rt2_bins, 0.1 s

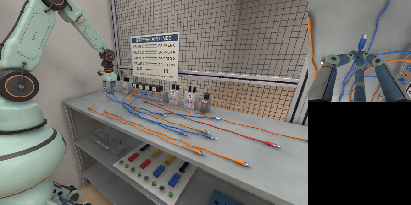R 459 82 98, 13 19 -97, 94 -34 6, 0, tips 0 -14 147, 7 1 149, -3 2 148. Base. Camera -127 -748 366, 74 58 -34, 61 -79 -2

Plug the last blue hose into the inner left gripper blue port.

0 134 136 131 126 127 111 237 128 128 128 128 128 128 128 128 128 128 128 128
